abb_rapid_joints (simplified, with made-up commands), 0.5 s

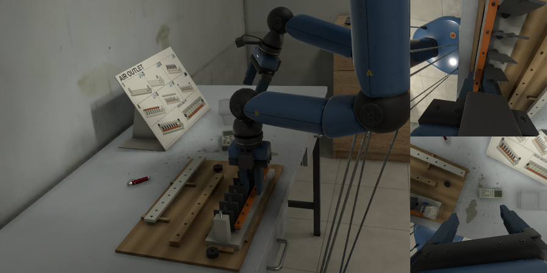R joints 2 -18 128 0 -85 146, 407 -225 217, 42 -1 -91, 48 -85 23, 94. L joints -23 -13 101 1 -88 112, 329 107 69, 0 -2 -100, 100 -1 0, 24. Torso joints 788. Base. Camera 40 1060 645, 36 -85 -39, -93 -34 -10
T_ROB_R: MoveAbsJ [2.0,-18.1,128.2,0.4,-85.2,146.2], v10, fine, tool0;
T_ROB_R: g_MoveTo 94.0;
T_ROB_L: MoveAbsJ [-22.6,-13.1,101.2,1.3,-87.7,112.2], v10, fine, tool0;
T_ROB_L: g_MoveTo 23.8;
Set_torso [787.8];
Set_base [0.0,0.0,0.0];

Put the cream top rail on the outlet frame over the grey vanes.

T_ROB_R: MoveAbsJ [2.0,-18.0,128.0,0.4,-85.3,146.1], v10, fine, tool0;
T_ROB_L: MoveAbsJ [-21.2,-7.9,106.5,0.9,-98.5,110.9], v150, fine, tool0;
T_ROB_L: g_MoveTo 45.8;
Set_base [-0.1,0.0,0.0];
